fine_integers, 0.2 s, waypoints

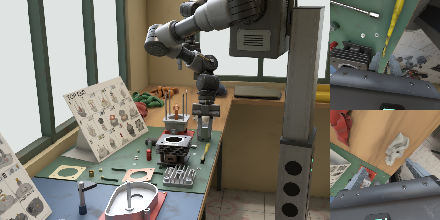R 489 -311 1089, 0 0 -100, -50 -86 0, 110. L 232 147 901, -7 33 -94, -97 -24 -1, 27. Base. Camera -275 1542 1435, 42 -86 -28, -90 -44 -1
48934,-31107,108920,30302,-8159,19,11000,23159,14659,90091,-22832,17763,3924,2663,0,0,0

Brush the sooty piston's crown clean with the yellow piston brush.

48986,-31024,108922,30295,-8155,15,11000,22996,14176,89381,-22556,18119,3973,2663,4,0,-2
